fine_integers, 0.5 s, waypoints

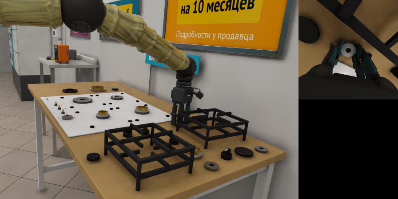R 985 -406 20, 0 0 -100, -98 -22 0, 37. Base. Camera 298 -1084 344, 59 77 -24, 81 -59 7
98454,-40623,2046,24525,-19623,21,3710,0,0,0

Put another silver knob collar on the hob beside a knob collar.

95298,-37987,6586,24526,-19622,22,12,0,0,0
